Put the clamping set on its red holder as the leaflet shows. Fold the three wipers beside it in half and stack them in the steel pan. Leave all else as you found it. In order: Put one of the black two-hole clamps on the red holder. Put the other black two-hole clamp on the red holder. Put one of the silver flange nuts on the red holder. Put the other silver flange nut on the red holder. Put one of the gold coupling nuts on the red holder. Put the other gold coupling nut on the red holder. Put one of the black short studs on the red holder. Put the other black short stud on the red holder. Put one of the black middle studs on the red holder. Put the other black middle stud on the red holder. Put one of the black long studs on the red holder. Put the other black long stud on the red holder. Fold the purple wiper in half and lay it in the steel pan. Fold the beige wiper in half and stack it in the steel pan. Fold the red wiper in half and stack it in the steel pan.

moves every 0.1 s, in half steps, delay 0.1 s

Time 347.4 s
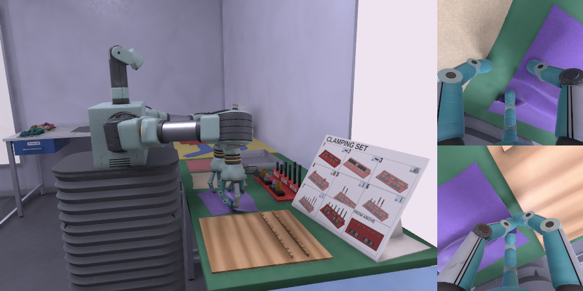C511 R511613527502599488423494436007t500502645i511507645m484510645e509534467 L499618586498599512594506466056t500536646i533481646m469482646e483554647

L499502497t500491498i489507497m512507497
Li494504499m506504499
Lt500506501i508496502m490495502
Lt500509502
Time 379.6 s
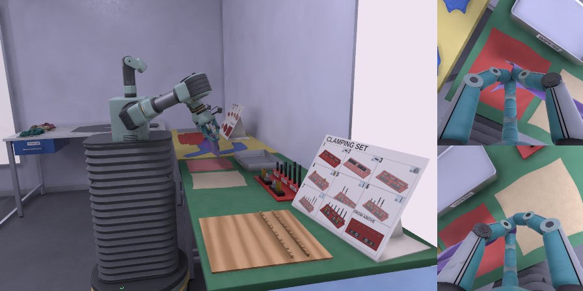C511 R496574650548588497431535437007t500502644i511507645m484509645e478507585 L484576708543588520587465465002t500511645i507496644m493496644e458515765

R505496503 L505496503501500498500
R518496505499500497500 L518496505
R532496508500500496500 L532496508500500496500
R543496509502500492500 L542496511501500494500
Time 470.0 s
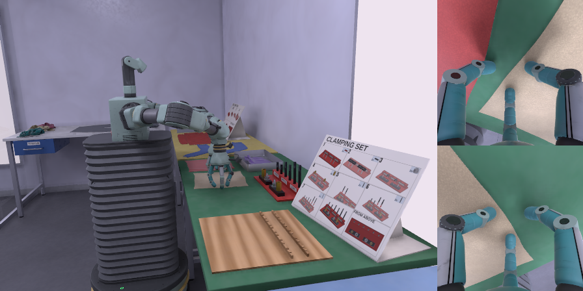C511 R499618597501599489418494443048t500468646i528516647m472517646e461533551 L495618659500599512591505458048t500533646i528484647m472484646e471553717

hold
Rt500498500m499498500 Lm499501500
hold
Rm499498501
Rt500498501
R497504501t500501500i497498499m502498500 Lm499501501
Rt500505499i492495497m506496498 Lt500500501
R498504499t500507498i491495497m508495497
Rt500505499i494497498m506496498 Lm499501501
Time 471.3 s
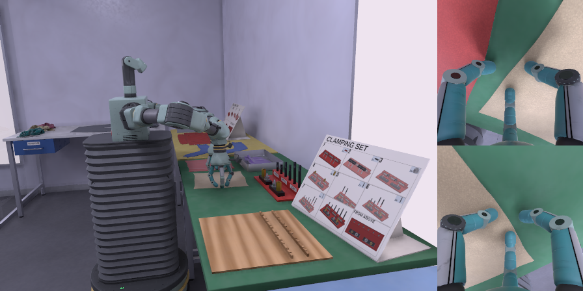C511 R499618598502599489418495443036t500471646i520512644m478513645e461533551 L495618659501599512591504458048t500532647i528484647m472484646e471553718

Ri502501501m498501501
Rt500501500
hold
Lt500496499i497502499m502502500
Rt500500501i502501501m498501501 L497506501t500491497i491505497m508505497
R493504501t500501500i498499500m501499500 L496506500t500486496i485508495m515509495
Rt500506498i493496497m506496498 L496506500t500485495i484509493m518511493
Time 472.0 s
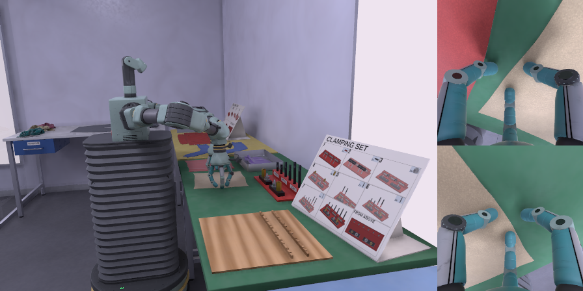C511 R499618598502599489418495443039t500471646i523513646m477514646e461533551 L495618658501599512591504458040t500528646i523487645m475485645e471553718

R492504503t500511496i486492494m513492495 L496504500t500488496i487507495
R492504503t500514495i484491492m515491493 L496500500t500491497i491505497m509506497
R491502504m512493495 L496498498t500506504i509495506m491495506
Rt500508498i492495497m508496497 L496496498t500506504i507496505m494496505
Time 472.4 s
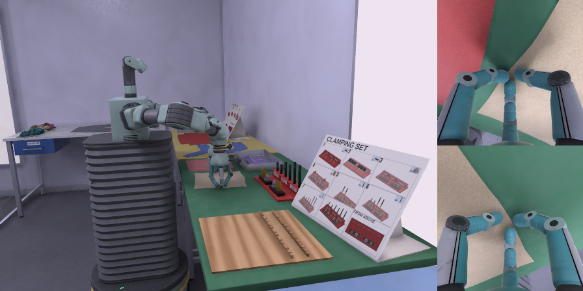C511 R499618598501599488418494443016t500480643i512507641m487507642e461533551 L495619658501599512591505458008t500515642i509494640m491494640e470553717

R495498504t500505500m505497499 L496498498t500506505i509495506m491495506
R495498504t500504500i496498500 L496500498t500503502i499501500m500500501
Rt500492505i510507507m491506507 Lt500497499i491506496m507504497
R498498504t500493504i506505505m494504505 L496502495t500491496i483510491m514508493
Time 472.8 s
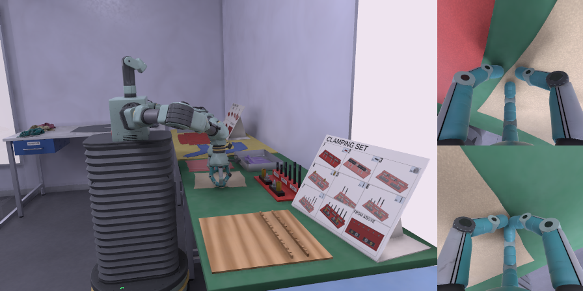C511 R498619598501599488418494443001t500488641i506503640m493503640e462533551 L494618658501599512591504458018t500517644i516491645m486492644e470553717

Rt500500501i499500501m502500500
R496498503t500503499i491495496m507496497 Li491505496
Rt500502500i493496497m505497498 Lt500509505i510493506m490493506
R496498503t500499501i499499500m500500501
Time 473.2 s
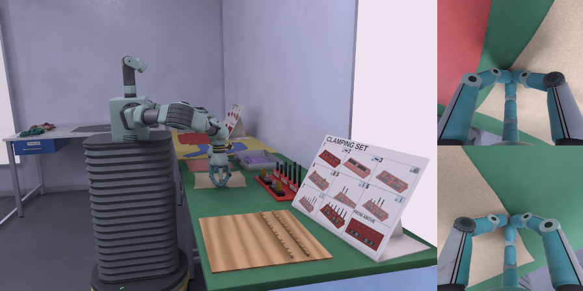C511 R498619599501599488418494443005t500487643i508505643m492504642e462533551 L494619657501599512591505458000t500510641i506498640m494498640e470553716

R499496502t500497502i502502502m498502502 Lt500512506
Rt500497502i503502502m498502502 Lt500511505m493496503
R500496500t500496502i505503502m496503502 L499500502t500511505i502499501m493496503
R500494500t500495503i507504503m493504503 L499498502t500512505m493496503
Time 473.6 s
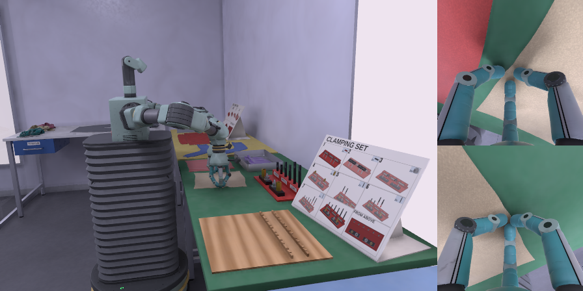C511 R498618599501599488418494443006t500487644i508505644m492505644e462533552 L494618657501599512591505458015t500515645i516491646m487493645e470553716

R499492502i507504503m493504503 L499496502t500512505
R499490502t500495502i505503502m494504502 L499494502t500512504m494496503
R499490502t500496502m495503502 L499492502
R497488501t500496501 L499492502t500509503
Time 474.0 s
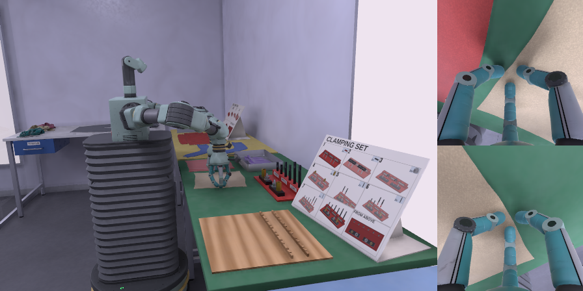C511 R498618599501599488418494443019t500482646i515509647m485509646e462533551 L494618657501599512591505458024t500521647i516491646m482489647e471552716

R497488501t500499500m499501500 L499490502t500506502m498499501
R496486503t500492500i507504500m493504500 L499488502t500512500i508495500m495497499
R497486501t500485500i514508500m486508500 L498486504t500520498i515491501m489494499
R497486501t500477500i521512500m480512500 L496486503t500518497i521488500m482490498
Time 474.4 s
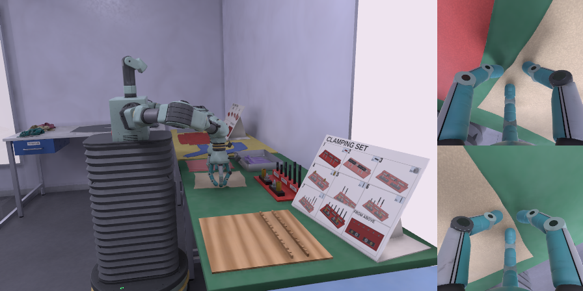C511 R498616599501599488418494443025t500479647i517510647m482510647e461532551 L494617657501599512591505458032t500529650i517490646m479488648e471551716

R497488501t500474500i524514500m477513500 L495488504t500518497i524486500m478487499
R496488500t500473500i525515500m476514500 L495488504t500519499i525486500m476486500
R496490498t500474499i523513499m477513499 L497490505t500519500i522487500m478488500
R496490495t500484499i515509499 L496490507
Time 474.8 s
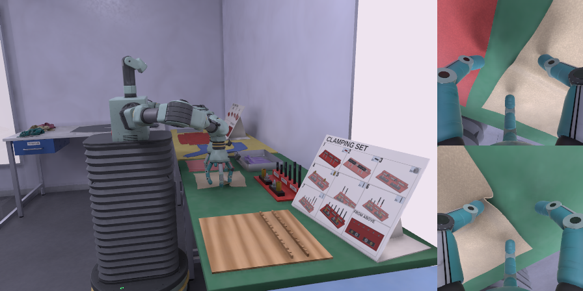C511 R498614598501599488418494443090t500446647i546526647m455526648e461531551 L494615658501599512591505458093t500556647i546473647m454473647e471550717

R494492495 L494492508
R494492495i503502500m497502500 L493492510
R494494495 L493494510499502502500
R492494494500502500500 L494494511
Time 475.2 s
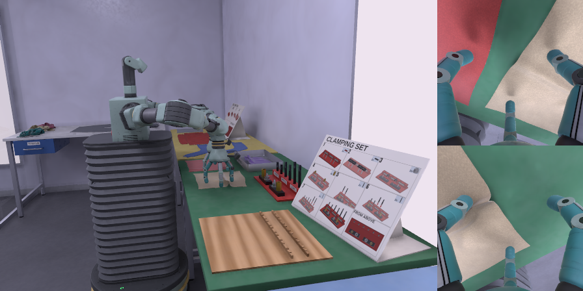C511 R498613597501599488418494443116t500434646i557533646m443533647e460531550 L493614659501599512591505458115t500566647i557467647m443468647e471549718

R492494494 L493494510
R492494494 L493496510
R492496494 L493494510
R492496494 L494496511
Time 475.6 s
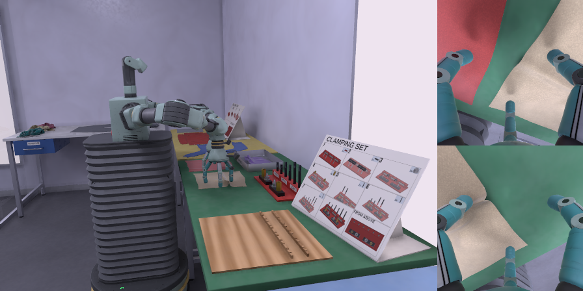C511 R497613596501599488418494444116t500434646i557533647m443533647e459531549 L493613660500599512590505457115t500566647i557467647m443467647e471549720

R492496494 L494494511
R495494493 L493496510501500503500
R495496493 L493496510
R496498495 L494498508
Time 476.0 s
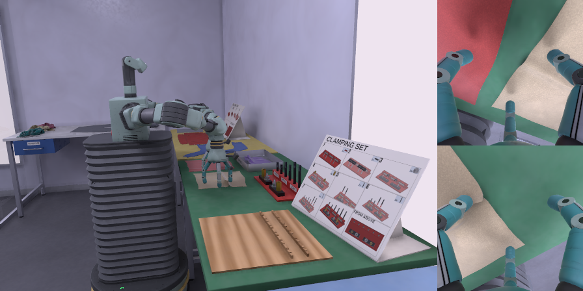C511 R496613595501599488418494444116t500434646i557533647m443533647e457531548 L492613661499599512590506457115t500566647i557467647m443467647e471548722

R495500497498502499500 L496500507
R496500500 L496502503
R497500501
R499500502 L497500501
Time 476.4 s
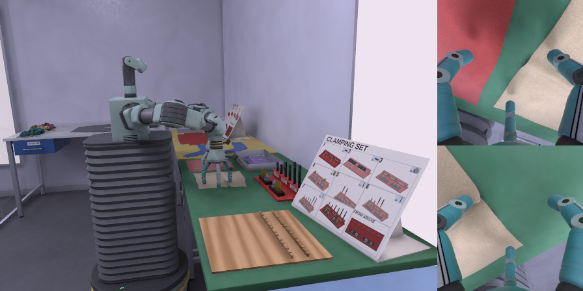C511 R496613594501599488417494444116t500434646i557533647m443533647e457531547 L492613662499599512590507457115t500566647i557467647m443467647e471548722

hold
hold
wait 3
R496496500502500492500 L493498501
R496496500503500486500 L487500500
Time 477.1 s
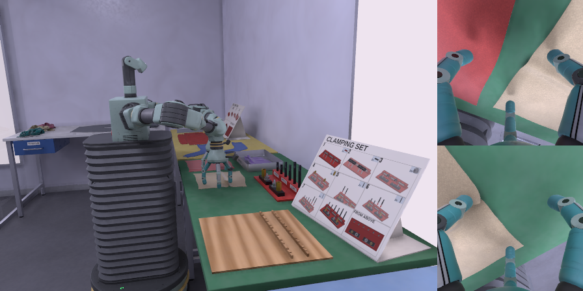C511 R496614594501599488417494444116t500434646i557533647m443533647e457531547 L492613662499599512590507457115t500566647i557467647m443467647e471549722

R493494501502500479500 L482500500499500497500
R493494501502500479500 L479500500
R495494502500500478500 L481500501
R495494502501500480500 L483500502
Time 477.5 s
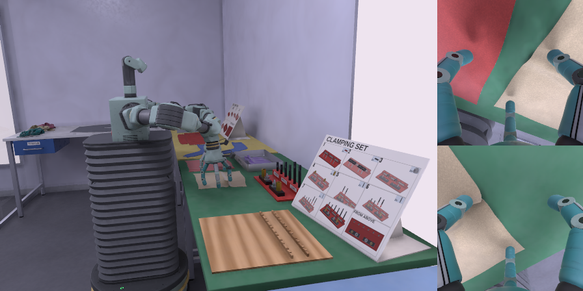C511 R495613594512599489417504444116t500434646i557533647m443533647e453532544 L489614662500599512590506457115t500566647i557467647m443467647e471549723

R495498502501500485500 L488500501
R497500501 L490500502
R497504501 L493500501
R499504502 L493502501
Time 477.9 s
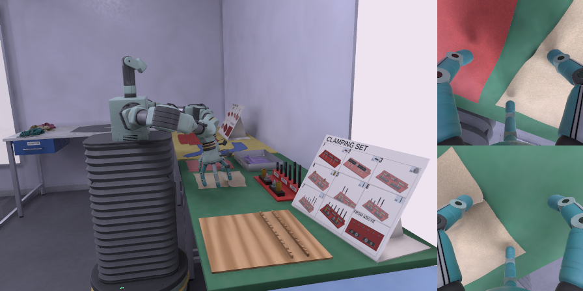C511 R495613594520597490418511444116t500434646i557533647m443533647e450534542 L487614662500599512590505457115t500566647i557467647m443467647e471549723

R497504501 L495502502
R497504501 L495500502
L495498502
hold
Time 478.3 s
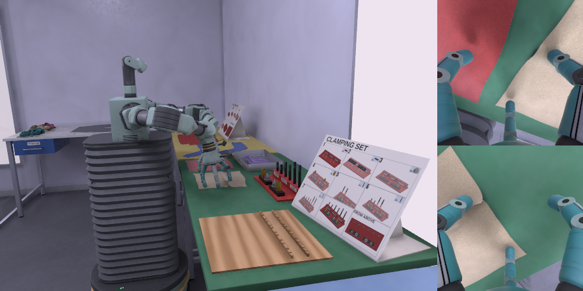C511 R495614594520597490418511444116t500434646i557533647m443533647e450534542 L487615662500599512590505457115t500566647i557467647m443467647e471549723

L497498501
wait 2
R493498501
R488498501
R486498502
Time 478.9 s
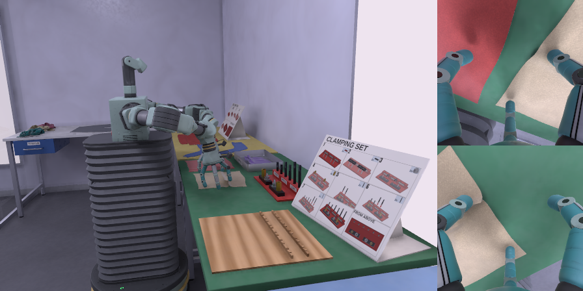C511 R495614594520598490418511444116t500434646i557533647m443533647e450534542 L487615662500599512590505457115t500566647i557467647m443467647e471549723

R484498501m499501499
R482498500m498502499
R482498500m497503499
R484498501
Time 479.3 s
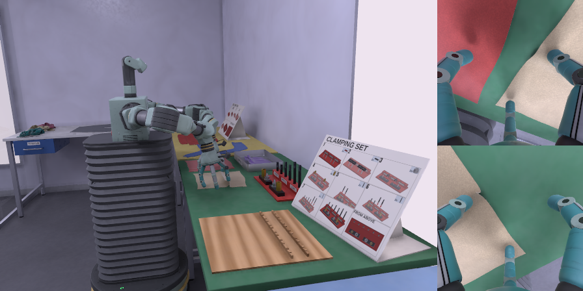C511 R493614594520598490417511445114t500434646i557533647m445531647e449535541 L487615662500599512590506457115t500566647i557467647m443467647e471549723

R484498501m497503499
R484498501
R484498501m497504500
R484498501
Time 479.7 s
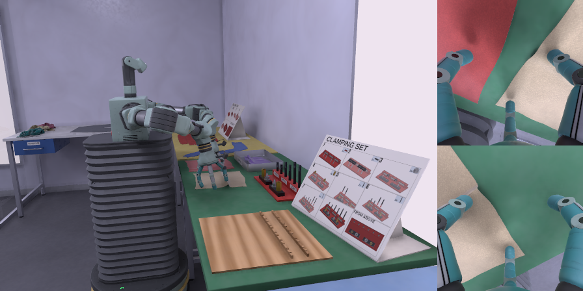C511 R491614593520597490418511445115t500434646i557533647m444532646e448535540 L487615662500599512590505457115t500566647i557467647m443467647e471549723

R484498501
Rm497504500
hold
hold
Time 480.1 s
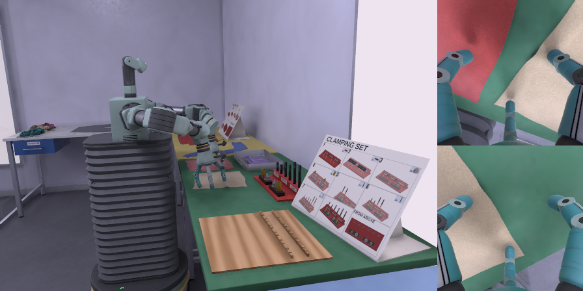C511 R489614593520597490418511445115t500434646i557533647m444532647e447535540 L487615662500599512590505457115t500566647i557467647m443467647e471549723

Rm496504499
hold
Rm496505499
R497502501497498505500 L497500501
R500504500497498510500m496505499
R502506501497500514500 L497502501
R504506502499500515500 L497504501
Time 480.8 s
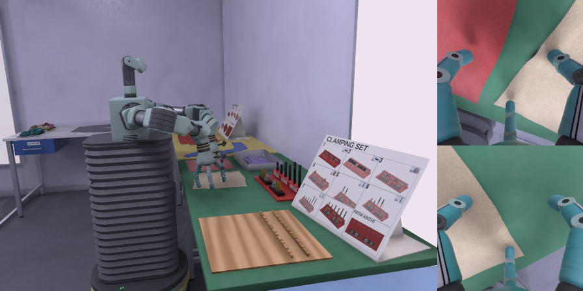C511 R489615593517598490417509444116t500434646i557533647m443533647e448535540 L486615662500599512590505457115t500566647i557467647m443467647e471549723

R504506502498500517500 L497504501
R502506501498498517500e526490518 L496504503
R502506501498498517500 L496502503
R504504502499500515500 L496502503
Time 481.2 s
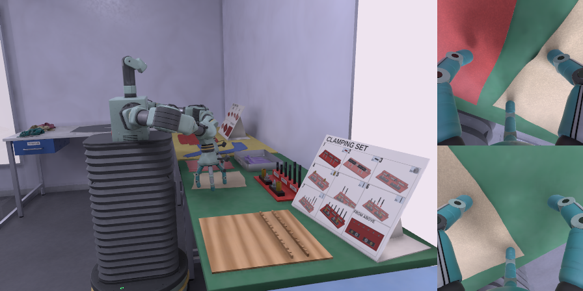C511 R489616593507599489417500444118t500434646i557533647m441535646e451534543 L486616662500599512590506457115t500566647i557467647m443467647e471550723

Rm499501500
R499500502m501499500
Rm502497500
Rm503497500
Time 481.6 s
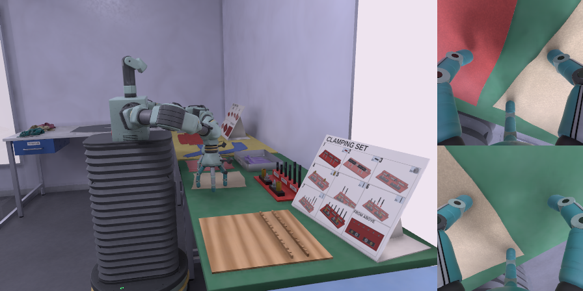C511 R490617593501599488417494444119t500434646i557533647m440537646e454533545 L486617662500599512590506457115t500566647i557467647m443467647e471551723

Rm502497501 L499498502
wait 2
R499500502m501498500 L497500501
R499502502m502498500 L497504501
R499504502
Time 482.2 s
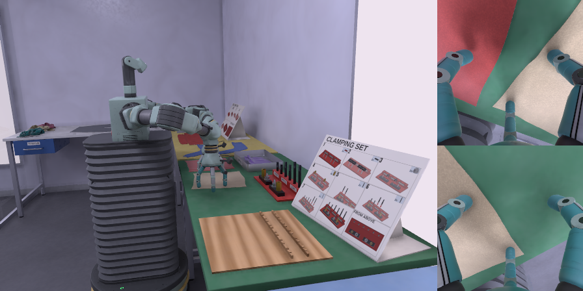C511 R490617593500599488417494444117t500434646i557533647m442534646e454533545 L486617662500599512590506457115t500566647i557467647m443467647e471551723

L498504504
R498504499m502497501 L498504504
L498506504
Rt500500501
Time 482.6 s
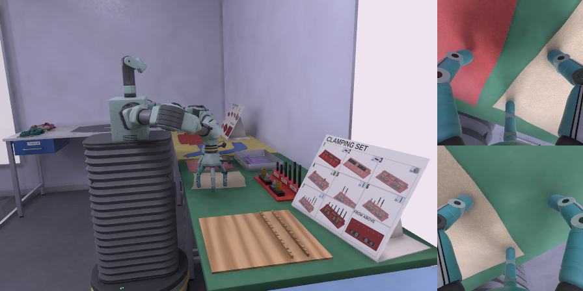C511 R490617593501599489417494444117t500434646i557533647m442535646e454533545 L486617662499599511590506457115t500566647i557467647m443467647e471551723

Rm503496501
R497506501
Lt500500499
Rm503495501
Rm504495502
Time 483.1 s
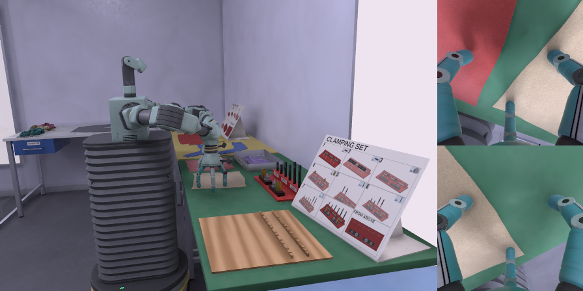C511 R490617593501599489417495444117t500434647i557533647m442534646e454534545 L486617662499599511590505457115t500566647i557467647m443467647e471552723

hold
Rm504494502
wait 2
Rt500500499
R500504500m504493501 L497506501503500499500t500500501
hold
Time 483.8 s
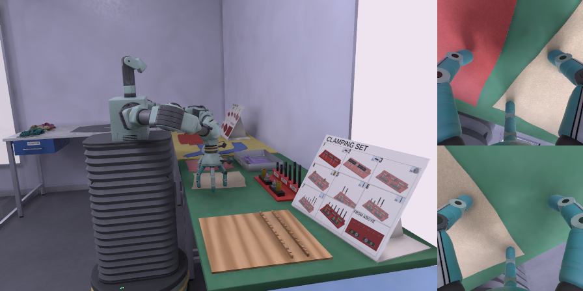C511 R489617593500599489417494444117t500434647i557533647m442534647e454534544 L486617662499599511590506457116t500566646i557467647m443467646e471552723

R500504500t500501500m504493501
hold
L498506504
Rm504493501
Rt500503501i498499500m504495501 L496506503t500498500i498501500m502502500
R497504501t500506501i492496501m508494501 L495506502t500494501i493504501m508505501
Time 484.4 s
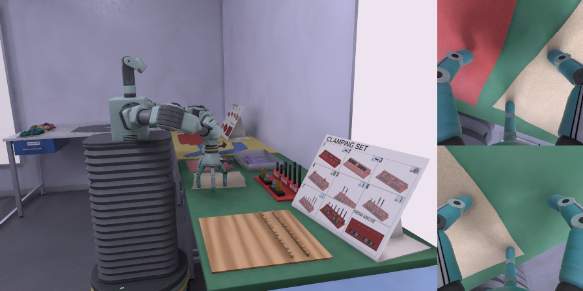C511 R489617593500599489417494444117t500434646i557533647m443534647e454534545 L486617662499599511590506457115t500566647i557467647m443467646e471552723

R495504502t500513501i485491501m516490501 L493506501t500488501i485509501m516510501
R492504503t500518501i479488500m522486501 L491506500t500482501i480512500m522514501
R490504502t500517500i483490499m522486500 L489506499t500482500i483510499m522513500
R491506500t500515499i487492498m522486499 L488506501t500482499i487508498m520512498
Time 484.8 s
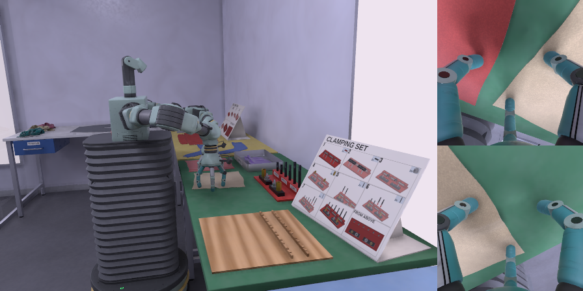C511 R489617594500599489417494444092t500445647i541524647m449531647e454534545 L486617661499599511590505457091t500558647i541476648m452472647e471551723

R492506498t500510498i494496498m518489498 L490508502i494503498m514508498
R494506499496500498500t500506499i499499499m513492499 L492506503t500495499i501499499m507503499
R494504499i502501500 L492506503t500502500i509495501m498497501
R493504501t500498501i505503501m507497500 L488506501t500507500i514492501m489493501
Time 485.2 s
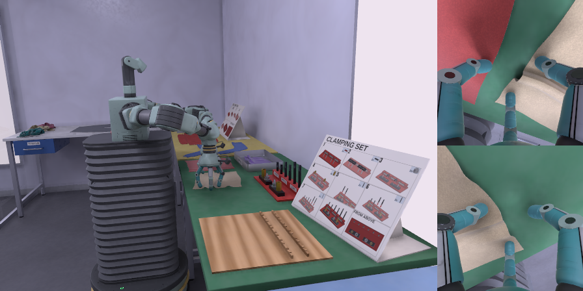C511 R487618594499599489417493444072t500456646i533519645m456524646e454534544 L485618661500599511590505457070t500548646i534480646m464480646e471551723

R493504501t500497501i507504501m504499501 L487506500t500500501i507496501m494495501
R491504500t500491501i511507501m498502501 L486506497t500504500i506497500m489491501
R491504500t500495500i506504500m500501500 L486506497t500502500i501500500
R490504502t500493500i505503500m498503501 L485506494m489490501
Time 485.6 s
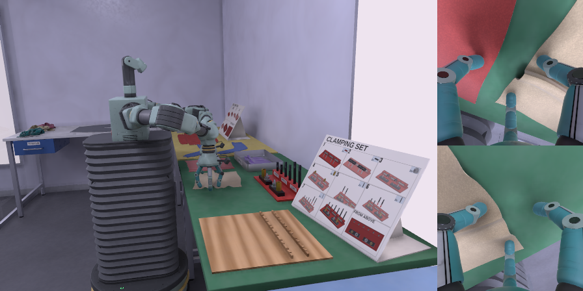C511 R486617595500599489417494444079t500453647i541524647m458523646e454534544 L484618661500599511591505458080t500551647i544475647m462480646e471551722

R490504502 L485506494m487489501
R490504502t500495500m497504501 Lm486489501
Rm495505501 L488506498t500499501m485489501
Rm494506501 Lm485489501
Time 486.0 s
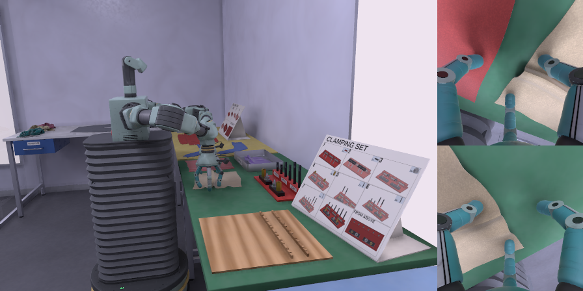C511 R486617595500599489417494444083t500448646i544525647m460522646e453534544 L483618660500599511591505458083t500553646i544475647m461477646e471551722

Rm493507501 Lm484489500
Rm492507501 Lt500498500
Rt500499501m492508502 Lm485490500
Rt500500501m491509502 Lt500499500m488493500
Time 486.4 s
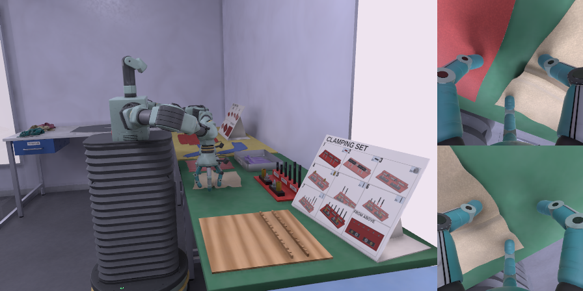C511 R486617595500599488417494444084t500447646i544526647m460522646e453534544 L483617660500599511591505458087t500553647i544475647m456473646e471551722

Rm490509501 Lt500497499i495502499m502502500
Rm489510501 Lt500493499i491505499m509506500
R494504499498500504500 L490506497503502504500t500490499i488507498m513508499
R494502499499500506500t500500499m488511501 L494502499502502505500i492504499m510507499
R496500500498500508500m488511500 L496500503502502510500i497502500m507505500
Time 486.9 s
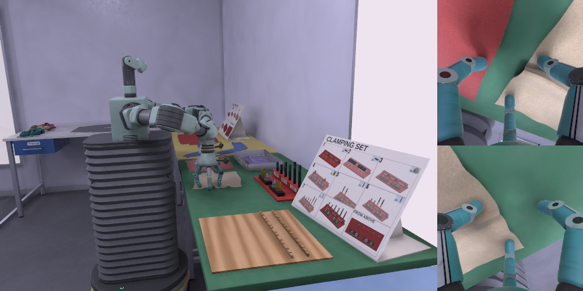C511 R486617595500599489417494444084t500448647i544526647m459523647e453534544 L482618659499599511590506458077t500550646i537479646m460476646e471551722

R496500500498500508500t500499500m492506500 L496500503501502512500t500493500
R499500502496500507500t500505500i494496500m507494499 L498500504t500502500i511494501m489494501
R504500500t500510500i487492499m519486498 L503502504t500503501
Rt500516499i481489497m526483496
